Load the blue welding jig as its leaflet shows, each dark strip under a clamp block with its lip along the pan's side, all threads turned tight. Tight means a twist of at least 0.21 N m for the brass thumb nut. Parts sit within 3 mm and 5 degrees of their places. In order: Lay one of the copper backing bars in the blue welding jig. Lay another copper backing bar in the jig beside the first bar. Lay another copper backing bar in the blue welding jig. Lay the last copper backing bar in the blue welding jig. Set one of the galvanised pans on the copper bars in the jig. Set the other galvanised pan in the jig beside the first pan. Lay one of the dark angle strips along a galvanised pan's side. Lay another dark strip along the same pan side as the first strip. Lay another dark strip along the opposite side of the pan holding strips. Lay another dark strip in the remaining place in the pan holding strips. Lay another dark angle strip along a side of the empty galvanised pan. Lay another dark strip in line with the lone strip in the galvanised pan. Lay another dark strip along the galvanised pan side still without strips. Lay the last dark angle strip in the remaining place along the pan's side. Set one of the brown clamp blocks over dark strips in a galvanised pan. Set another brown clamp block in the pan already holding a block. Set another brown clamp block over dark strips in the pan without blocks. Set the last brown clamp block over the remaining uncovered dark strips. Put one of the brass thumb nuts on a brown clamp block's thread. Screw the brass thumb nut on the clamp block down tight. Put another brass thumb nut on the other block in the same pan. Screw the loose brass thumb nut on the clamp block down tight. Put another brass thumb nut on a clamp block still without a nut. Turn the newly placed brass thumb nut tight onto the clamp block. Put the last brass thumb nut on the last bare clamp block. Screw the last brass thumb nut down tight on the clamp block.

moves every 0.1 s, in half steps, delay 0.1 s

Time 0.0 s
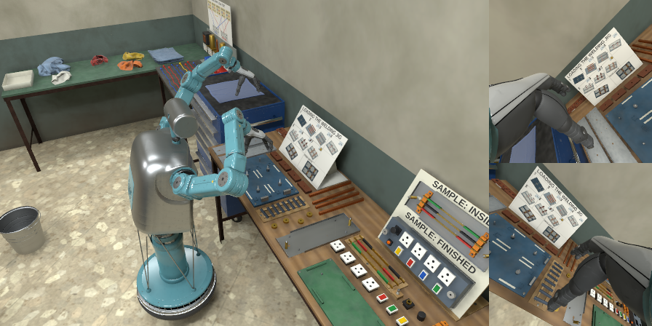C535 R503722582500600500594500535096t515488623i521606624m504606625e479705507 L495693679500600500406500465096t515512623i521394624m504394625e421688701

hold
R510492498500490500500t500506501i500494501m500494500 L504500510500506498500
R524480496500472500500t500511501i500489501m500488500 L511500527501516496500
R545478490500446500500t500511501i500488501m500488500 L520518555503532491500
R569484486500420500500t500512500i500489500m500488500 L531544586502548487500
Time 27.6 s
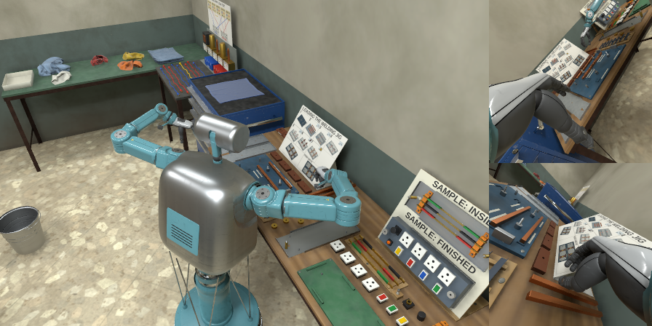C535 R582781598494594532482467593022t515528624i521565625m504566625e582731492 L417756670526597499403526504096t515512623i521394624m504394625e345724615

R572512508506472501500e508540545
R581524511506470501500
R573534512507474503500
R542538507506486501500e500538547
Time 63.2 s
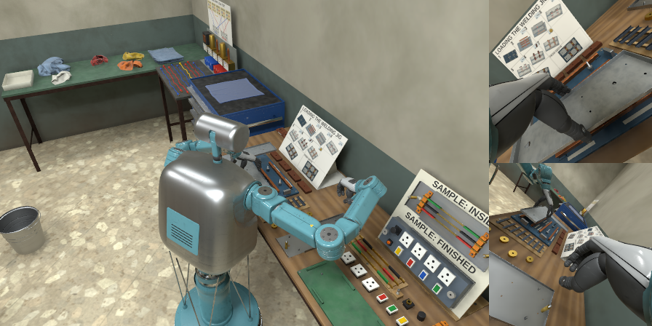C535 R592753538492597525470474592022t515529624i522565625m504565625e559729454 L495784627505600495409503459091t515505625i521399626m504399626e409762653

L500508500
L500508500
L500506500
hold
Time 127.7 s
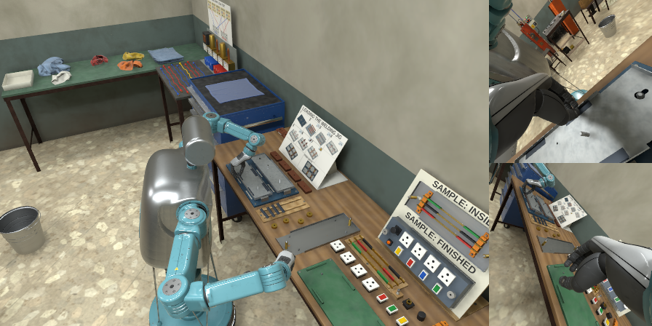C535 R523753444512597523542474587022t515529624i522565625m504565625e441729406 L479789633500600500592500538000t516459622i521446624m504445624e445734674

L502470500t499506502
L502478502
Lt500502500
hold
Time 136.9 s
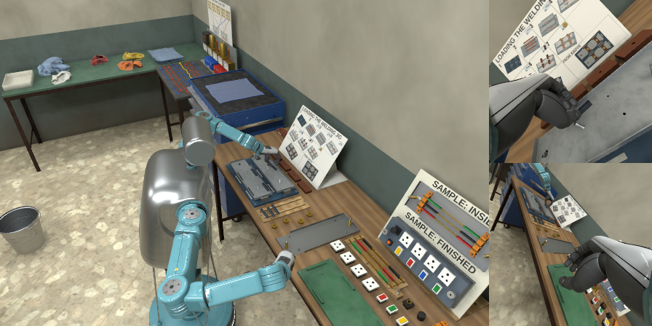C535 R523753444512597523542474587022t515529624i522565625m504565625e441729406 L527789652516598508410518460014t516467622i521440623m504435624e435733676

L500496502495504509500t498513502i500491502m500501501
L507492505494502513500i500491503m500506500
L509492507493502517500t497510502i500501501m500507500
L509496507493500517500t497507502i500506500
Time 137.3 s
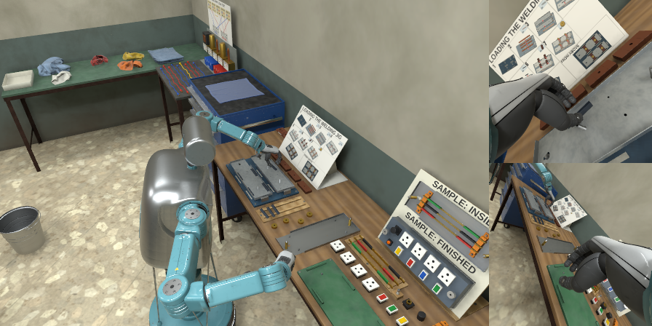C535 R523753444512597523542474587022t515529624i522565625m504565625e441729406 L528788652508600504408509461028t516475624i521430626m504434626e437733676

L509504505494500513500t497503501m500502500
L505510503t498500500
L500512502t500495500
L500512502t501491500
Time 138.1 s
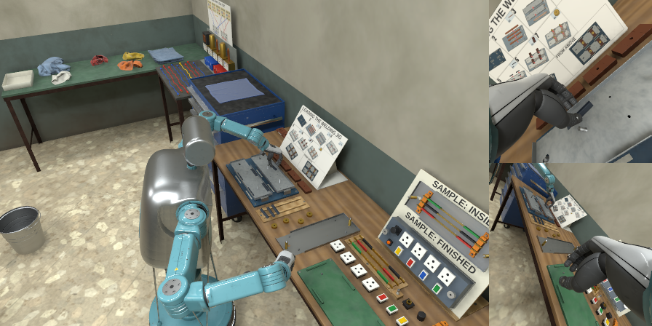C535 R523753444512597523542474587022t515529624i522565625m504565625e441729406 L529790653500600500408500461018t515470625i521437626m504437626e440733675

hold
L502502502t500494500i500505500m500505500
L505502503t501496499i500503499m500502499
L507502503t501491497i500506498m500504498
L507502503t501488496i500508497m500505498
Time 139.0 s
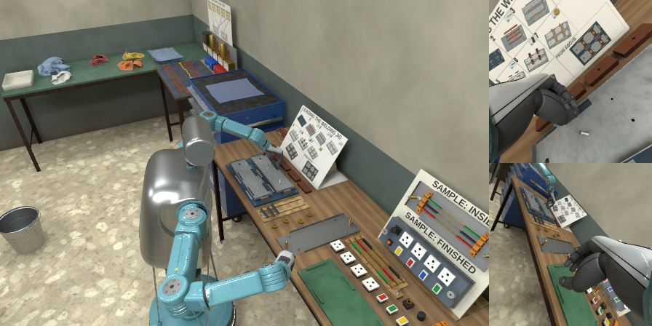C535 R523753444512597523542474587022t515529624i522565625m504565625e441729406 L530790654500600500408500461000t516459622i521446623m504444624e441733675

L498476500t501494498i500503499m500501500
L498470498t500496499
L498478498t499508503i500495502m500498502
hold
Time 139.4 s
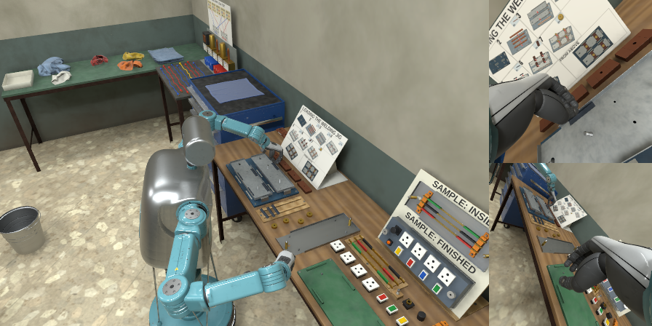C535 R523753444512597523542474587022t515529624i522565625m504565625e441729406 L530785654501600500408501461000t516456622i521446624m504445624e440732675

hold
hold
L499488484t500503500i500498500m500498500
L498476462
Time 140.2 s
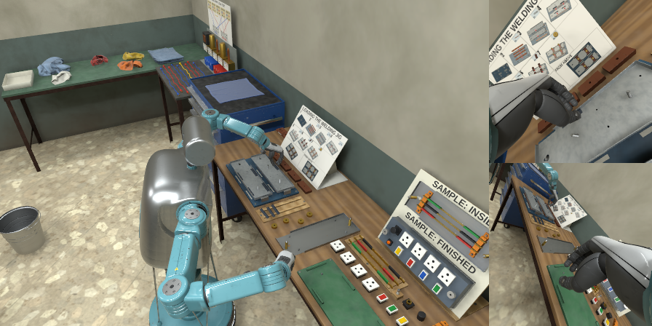C535 R523753444512597523542474587022t515529624i522565625m504565625e441729406 L529780636501600500408501461010t515466624i521440625m504441626e451729672

L492490368e596486455
L492496368e600486444
L492502368e603488428
L492508368e603496413
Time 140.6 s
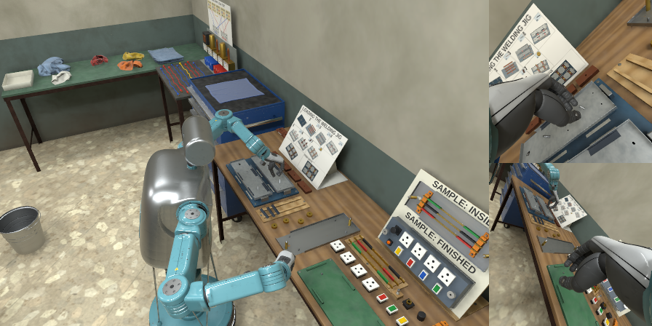C535 R523753444512597523542474587022t515529624i522565625m504565625e441729406 L527778608500600501408501461010t515466624i521440625m504441626e472726661

L492514368e597502404
L492524371e588512396
L495532385e572518398
L494540404e554524412
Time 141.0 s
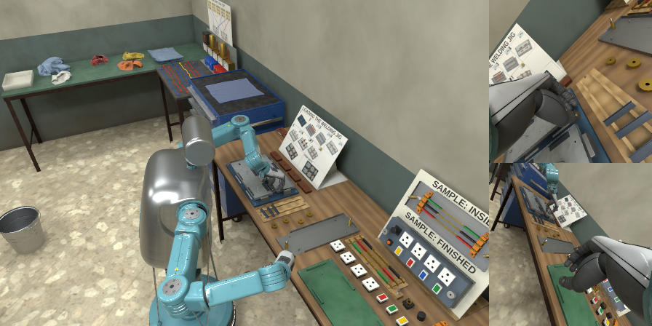C535 R523753444512597523542474587022t515529624i522565625m504565625e441729406 L526782581500600501408500461010t515466624i521440625m504441626e490728640

L496544442
L498540478
L500526498
hold
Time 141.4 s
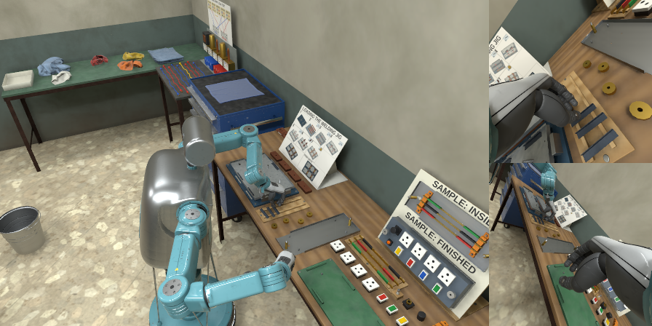C535 R523753444512597523542474587022t515529624i522565625m504565625e441729406 L525790570500600501408500461010t515466624i521440625m504441626e495733632

hold
hold
hold
L500512500
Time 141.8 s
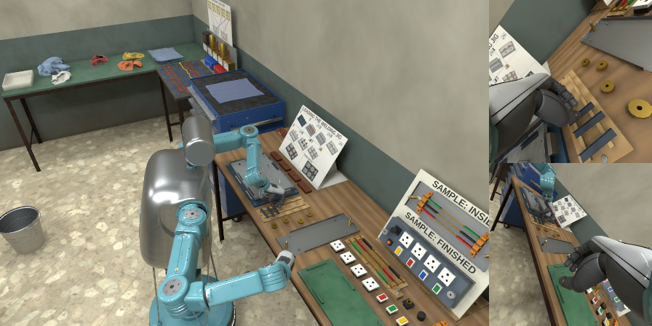C535 R523753444512597523542474587022t515529624i522565625m504565625e441729406 L525791570500600500408500461010t515466624i521440625m504441626e494733633

L500524500500498500500
L500520500
L500508500
hold
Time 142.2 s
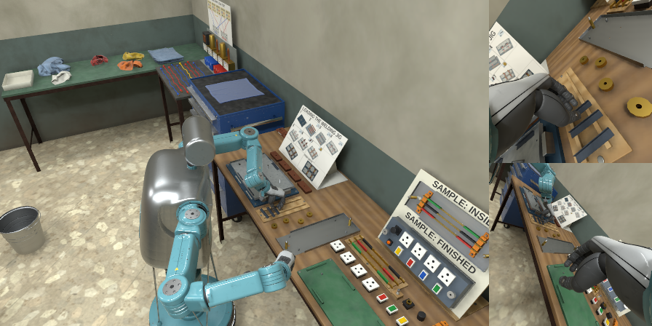C535 R523753444512597523542474587022t515529624i522565625m504565625e441729406 L525794570500600500408500460010t515466624i521440625m504441626e495735632

hold
Lt500498500i500503500m500503500
Lt500496500i500505500m500505500
Lt500496500i500505500m500506500
Lt500496500i500506500m500506500
Lt500496500i500505499
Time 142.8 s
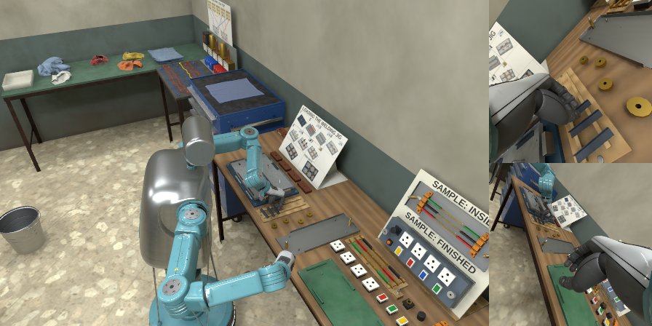C535 R523753444512597523542474587022t515529624i522565625m504565625e441729406 L525794570500600500408500460002t515463624i521445626m504446626e495735632

Lt500496500i500503499m500500499
Lt501499500m500502499
Lt501494498i499505499m500504499
Lt501490496i499508497m500506498
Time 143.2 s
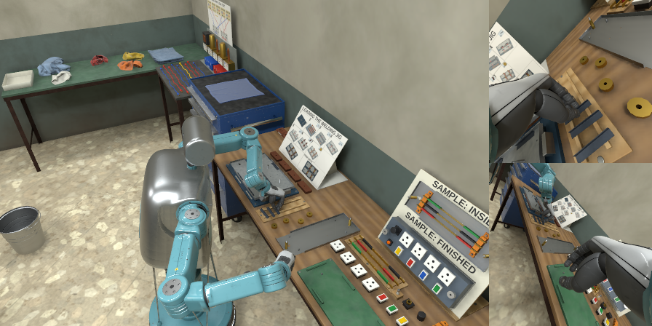C535 R523753444512597523542474587022t515529624i522565625m504565625e441729406 L525794570500600500408500460000t515462625i521447626m504447626e495735632

Lt502487495i499510496m500506497
hold
Li500507497
Lm500504498
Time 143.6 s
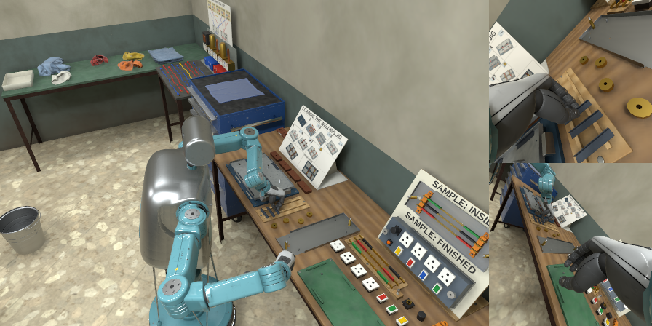C535 R523753444512597523542474587022t515529624i522565625m504565625e441729406 L525794570500600500408500460000t515462624i521449625m504449625e495735632

hold
L500500500
L500480500
L501456508
L511442539501500496500e482460538
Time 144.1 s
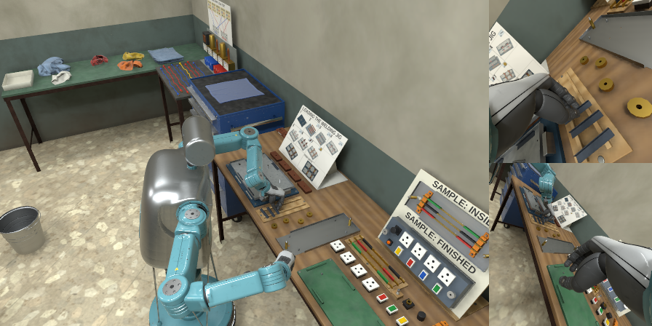C535 R523753444512597523542474587022t515529624i522565625m504565625e441729406 L526791570500600500408500460000t515462624i522450625m504449625e494733633

L521444574503500493500e464458565
L530458602503500491500e445472584
L534476616504500489500e434488590
L535494622506500489500e428498587
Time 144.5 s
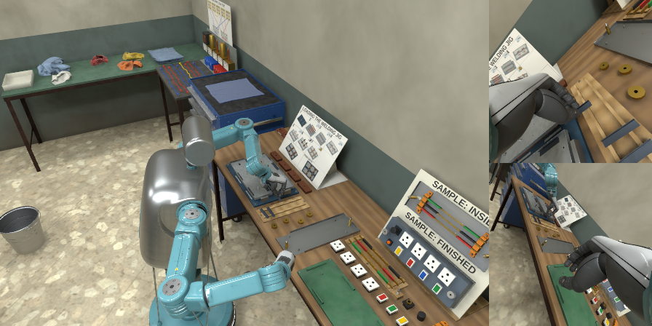C535 R523753444512597523542474587022t515529624i522565625m504565625e441729406 L530781587505600502408506460000t515462624i522450625m504449625e484727649

L535504622506500489500e424506580
L534512618504500489500e424512568
L531520608504500489500e432516554
L521530574505500491500e457516532
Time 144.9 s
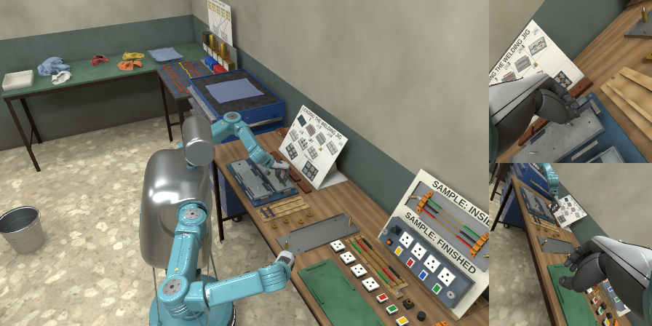C535 R523753444512597523542474587022t515529624i522565625m504565625e441729406 L538782612513599506409514461000t515462624i522450625m504449625e469729663

L510536537
L504524511
hold
hold
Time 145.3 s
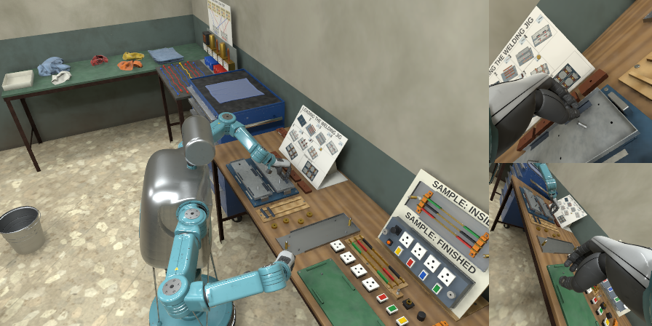C535 R523753444512597523542474587022t515529624i522565625m504565625e441729406 L540788620516598507410517461000t515462624i522450625m504449625e466731665

hold
L502510500
L504518501500498500500
L502514502
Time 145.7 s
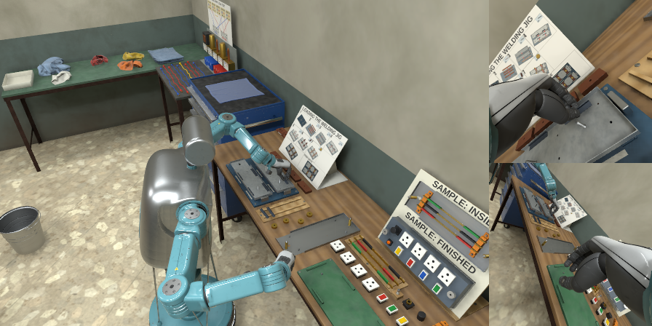C535 R523753444512597523542474587022t515529624i522565625m504565625e441729406 L540790620516598507410517461000t515462624i522450625m504449625e467732665

hold
L500504500
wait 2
Lt500493498i499503499m500502499
L500502500t501500500i500501500m500501500
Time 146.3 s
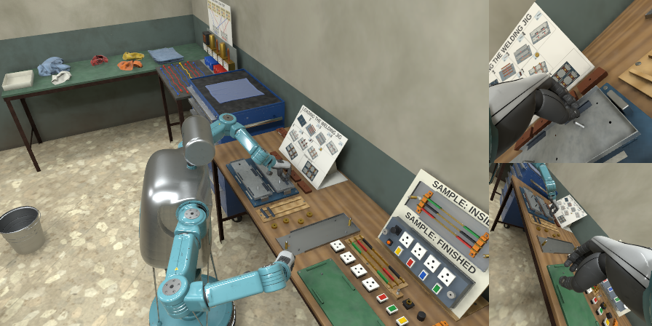C535 R523753444512597523542474587022t515529624i522565625m504565625e441729406 L541790620516598507410518460000t515462624i522449625m504449625e467733665

Lt500501500i500499500m500499500
Lt500502500i500499500m500498500
Lt500502500i500498500m500497500
Lt500504500i500497500m500496500
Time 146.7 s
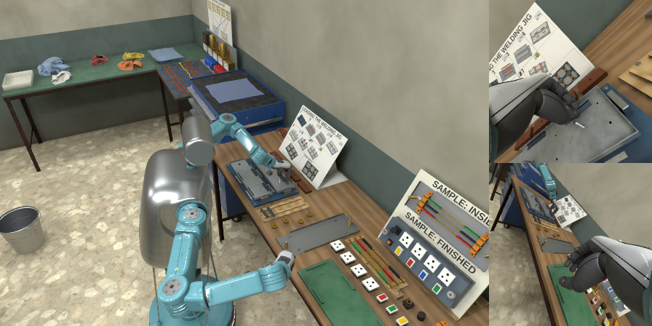C535 R523753444512597523542474587022t515529624i522565625m504565625e441729406 L541790620516598507410518460000t515463624i522447625m504448625e467733665

Lt500509500i500490500m500488501
Lt500511500m500486501
Lt500512501i500491501m501486502
Lt500514501i500491501m501487502
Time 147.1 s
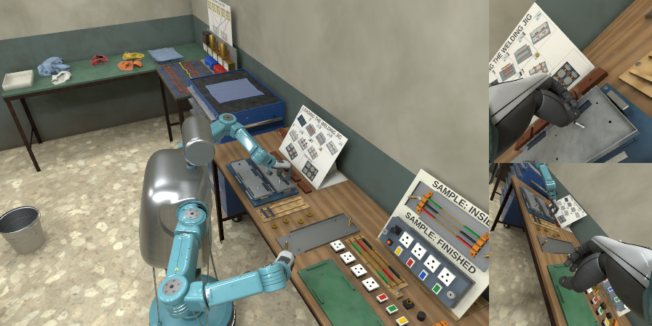C535 R523753444512597523542474587022t515529624i522565625m504565625e441729406 L541789620516598507410518460006t516464623i521443624m504441623e467732665

L498502500498500502500t500515502i500490502m500488503
L498500498497502505500t499513502i500491502m500491503
L500496500495504509500t499513502i500492502m500499502
L505492503494504515500t498512502i500491502m500505500
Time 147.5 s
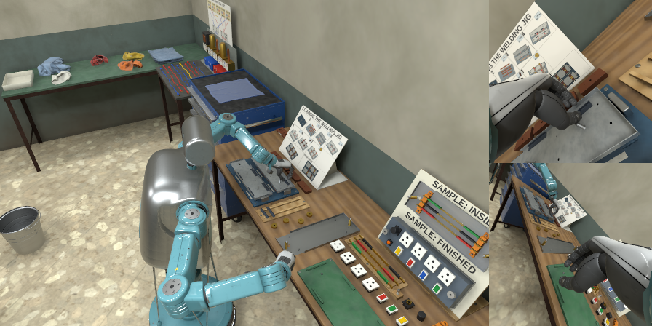C535 R523753444512597523542474587022t515529624i522565625m504565625e441729406 L541788620513599505409514461022t517470624i521436625m505430626e467731665

L509492505495502517500i500499500m500507499
L511496504493500517500t497508501i500504500
L509504505494500513500t498504501
L505510503t498501501i500503500
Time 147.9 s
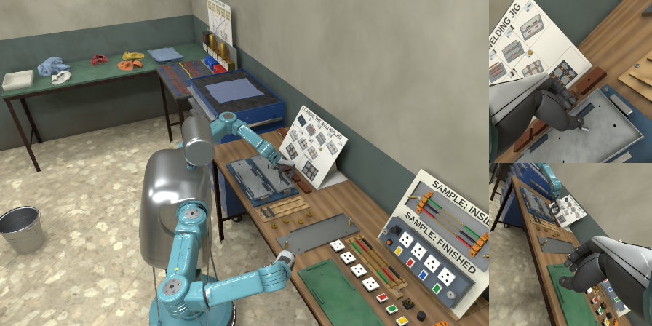C535 R523753444512597523542474587022t515529624i522565625m504565625e441729406 L542788621501600500408501461028t514479625i521436626m505437625e468730664

L500514502t500495500
L500512502t500493499
L500508502t501493499
Lt501494499
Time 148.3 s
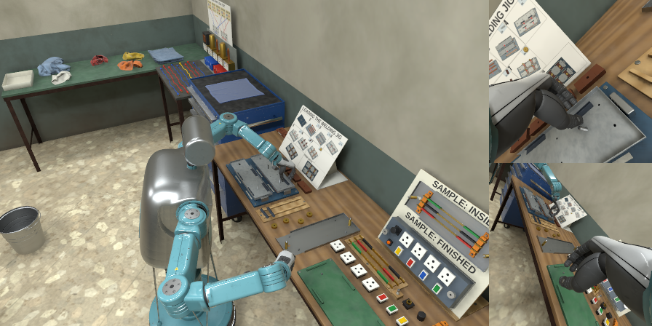C535 R523753444512597523542474587022t515529624i522565625m504565625e441729406 L542790621500600500408501461021t514473625i521437626m505437625e468731664

L500502500t501495500
hold
Lt500497500
Lt500496500i500504500m500503500
L502502502t500495500i500505500m500505500
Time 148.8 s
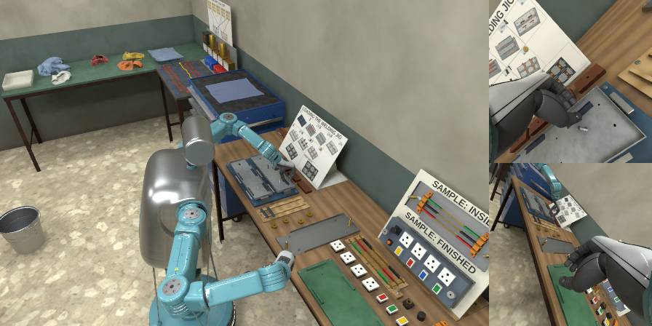C535 R523753444512597523542474587022t515529624i522565625m504565625e441729406 L542790621500600500408500461017t515469625i521437626m505437625e468731664

L504502501t500497499i500502499m499500500
L506502501t501494498i500503498m500500499
L507502503t501490497i500505498m500501499
L507500503t501489497i500507498m500504499
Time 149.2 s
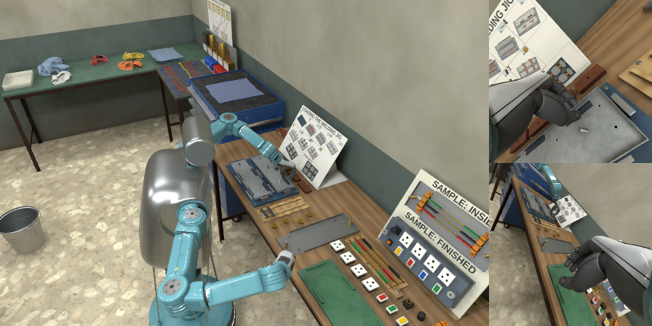C535 R523753444512597523542474587022t515529624i522565625m504565625e441729406 L543790621500600500408500461008t515464624i521441624m504439625e469731663

Lt500494498i500504499m500503499
L502496500t500495498i500503499
L500488500t500495498i500504499m500501499
L498476500t501494498m500501500e498482500
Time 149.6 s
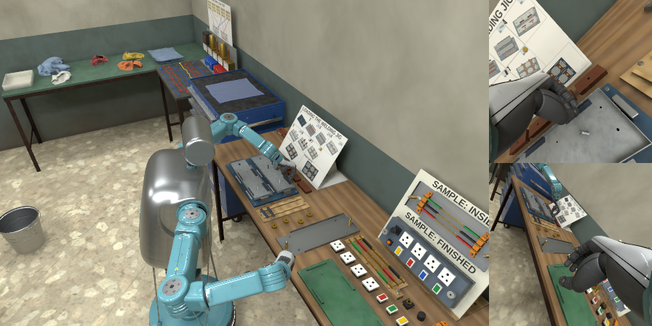C535 R523753444512597523542474587022t515529624i522565625m504565625e441729406 L544790622500600500408500461000t516458622i521445624m504442624e469731663

L498470500t501496499
L500478498m500501500
L500492500t499509503i500495502m500499502
L500498500
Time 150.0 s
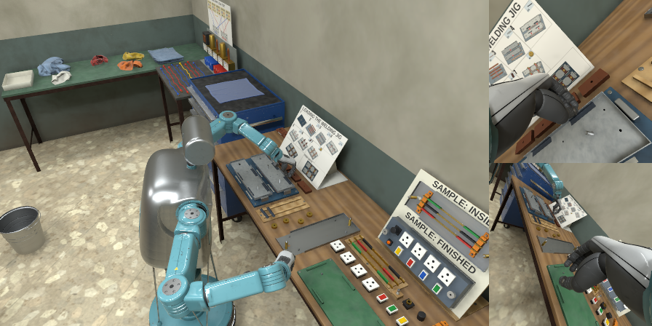C535 R523753444512597523542474587022t515529624i522565625m504565625e441729406 L544785622500600500408501461000t516456622i521446624m504443624e468728663

Li500497501m500499501
hold
L497494494t500503501i500498500m500498500
L493484483
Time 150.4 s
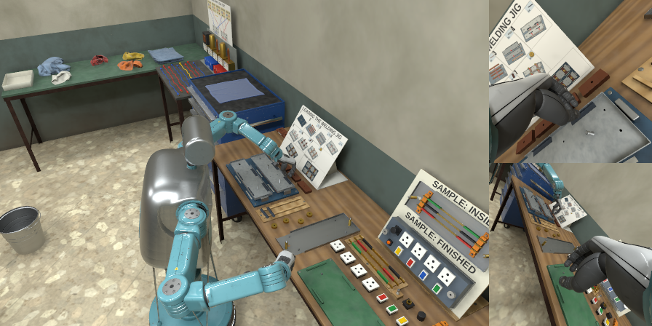C535 R523753444512597523542474587022t515529624i522565625m504565625e441729406 L543785622500600500408501461006t515464624i521442625m504442625e468728663

L483476458m500499500
L469480426
L457486404
L453488392e551486457
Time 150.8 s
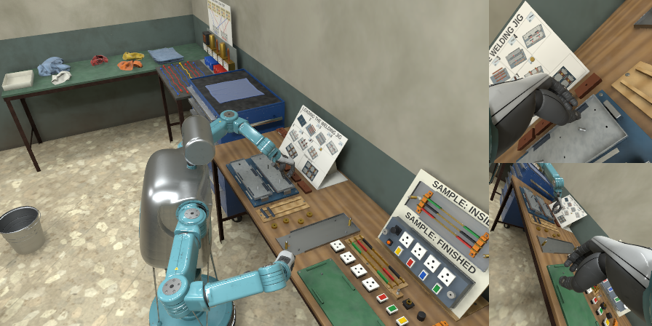C535 R523753444512597523542474587022t515529624i522565625m504565625e441729406 L539781610501600500408501461010t515466625i521440625m504440625e474726659

L451492391e559482441
L451498391500498502500
L453506390
L453514390
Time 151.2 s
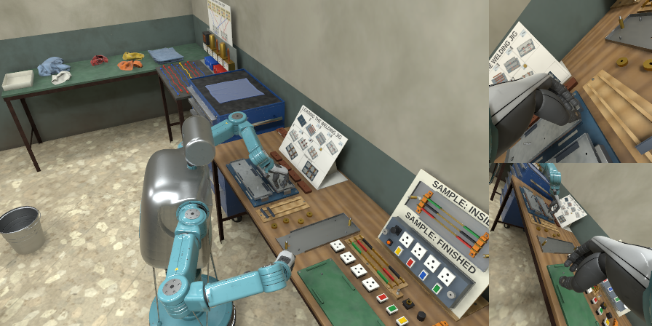C535 R523753444512597523542474587022t515529624i522565625m504565625e441729406 L529779587501600500408501460010t515466625i521440625m504440625e487724645

L457526402e553512416
L464536419e541518422
L474542446e527524445
L489540473
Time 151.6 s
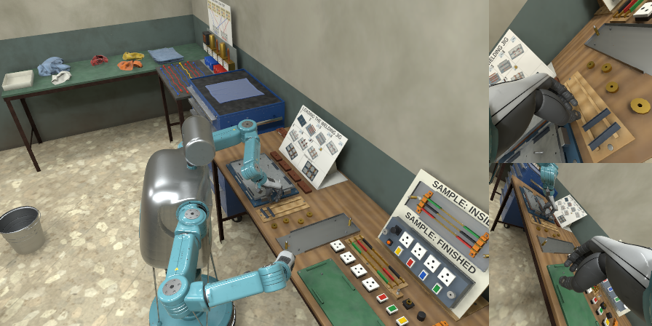C535 R523753444512597523542474587022t515529624i522565625m504565625e441729406 L520785568500600501408500460010t515466625i521440625m504440625e496728629

L497530492
hold
hold
hold
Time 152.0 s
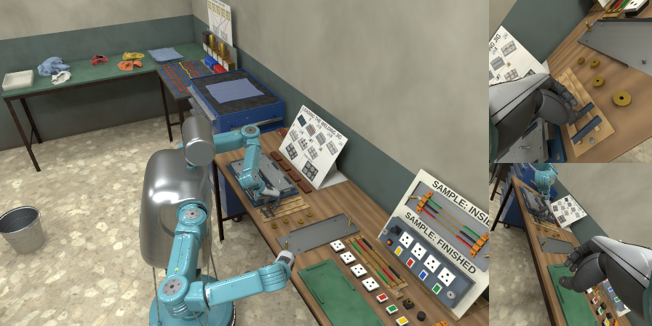C535 R523753444512597523542474587022t515529624i522565625m504565625e441729406 L519790566500600500408500460010t515466625i521440625m504440625e496731628

L502508502
L502516502
L502520500
L502516500
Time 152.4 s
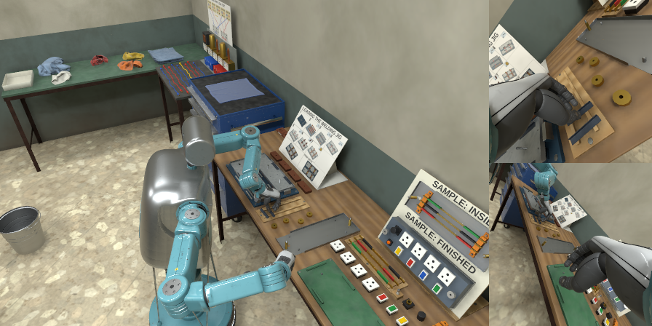C535 R523753444512597523542474587022t515529624i522565625m504565625e441729406 L520793566500600500408500460010t515466625i521440625m504440625e496732628

hold
Lt501500499
hold
L500504500
hold
Lt500496500i500505500m500505500
hold
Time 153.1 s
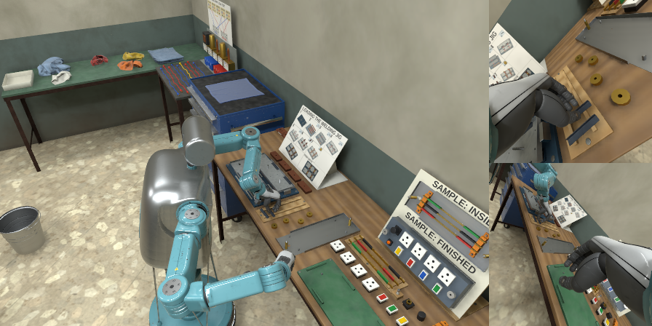C535 R523753444512597523542474587022t515529624i522565625m504565625e441729406 L520794566500600500408500460010t515466624i521440625m504441625e496733628

Li500506500m500505500
Lt500496501i500506500m500505500
Lm500505500
Lt500495500i500502499m500500499
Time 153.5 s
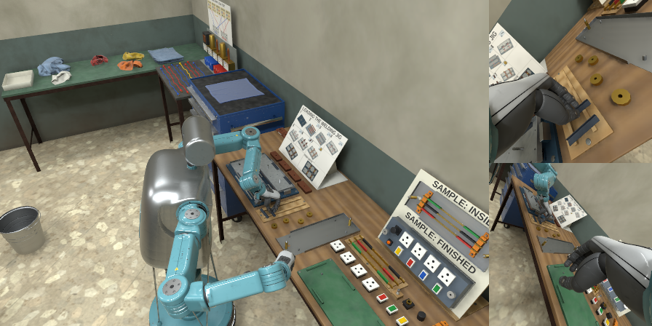C535 R523753444512597523542474587022t515529624i522565625m504565625e441729406 L520794566500600500408500460001t515462625i521446626m504446626e496733628

Lt501496498i500505498m500502498
Lt501492497i499508497m500504498
Lt502488495i499511496m500506498
Lt502486495
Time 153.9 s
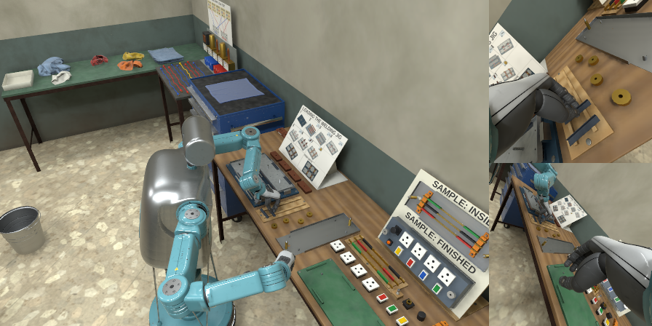C535 R523753444512597523542474587022t515529624i522565625m504565625e441729406 L520794566500600500408500460000t515461625i521448626m504447625e496733628

hold
hold
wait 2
L498490500
L498468500500504500500
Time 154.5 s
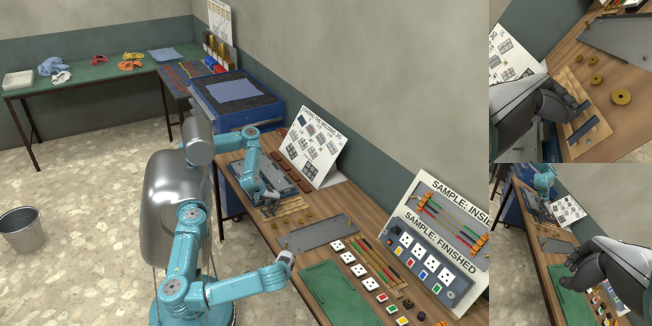C535 R523753444512597523542474587022t515529624i522565625m504565625e441729406 L520794566500600500408500460000t515461625i521449625m504448625e496732628

L502450514500526498500t502488496i499506498m501503499
L504446534500562498500t502490497i499505499e453452591
L504456550499590496500i499505498e421462629
L505474556499604494500t502488496i499507497m500504498e396482638
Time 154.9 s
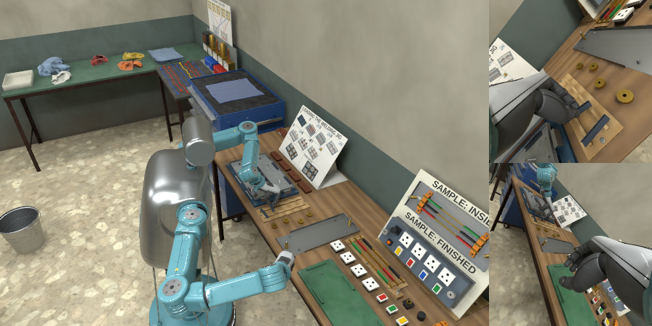C535 R523753444512597523542474587022t515529624i522565625m504565625e441729406 L520784571501600500401501489000t514461625i521449626m505448626e487725644

L505488554499600494500t502487495i499507497e392494618
L504492548497586494500t502486495m500504498e408490581
L505494542495576497500i500508497e428492555
L506496537495570497500e447494535
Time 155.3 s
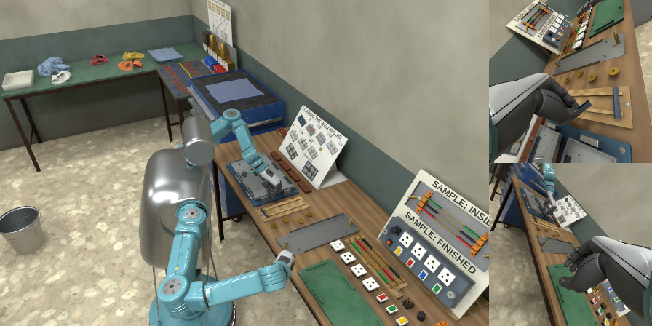C535 R523753444512597523542474587022t515529624i522565625m504565625e441729406 L521781581504600498415505553000t515460624i521449626m504448625e468723663

L508496535495564497500
L508496535497560496500
L506498534498560498500e493536507
L506500535498568498500
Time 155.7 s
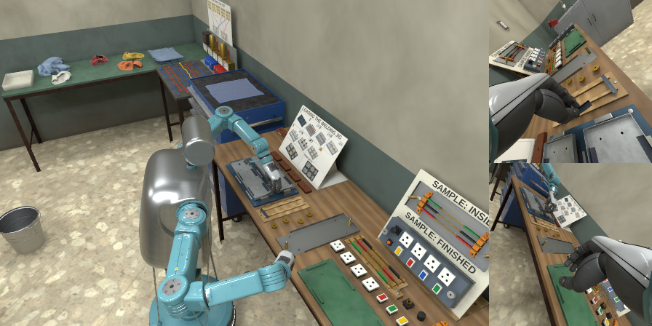C535 R523753444512597523542474587022t515529624i522565625m504565625e441729406 L523781589504600494448508585000t515460624i522449626m504448625e463726667

L505502540496574499500
L507502541494580499500
L508504547494592501500
L509506551496602501500e570516447
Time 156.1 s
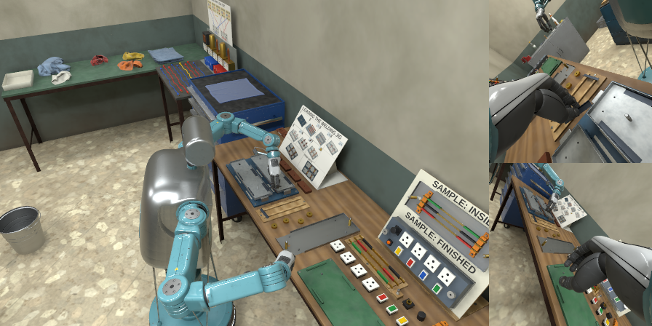C535 R523753444512597523542474587022t515529624i522565625m504565625e441729406 L524781597500599489500511599000t515460624i522449626m504448625e469733663

L509508553496608501500e580506432
L509510553496608503500e583504417
L509514551499604504500e578504410
L506518546501592504500e561494419
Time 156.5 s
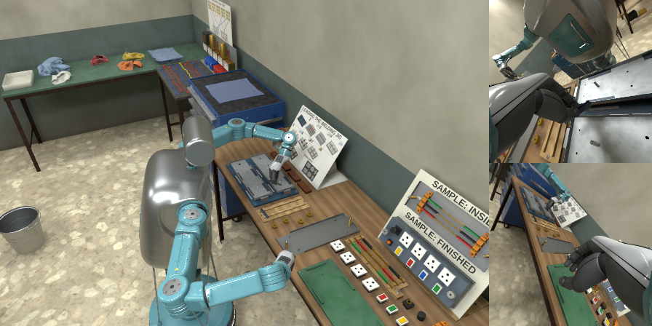C535 R523753444512597523542474587022t515529624i522565625m504565625e441729406 L525783608490599487568516572000t515460624i522449626m504448625e485735648

L503524532503564504500e541490440
L503526518504536501500e524490463
L501518508504516499500t502488496e511494484
L503506504t501492497i498506497m500503498
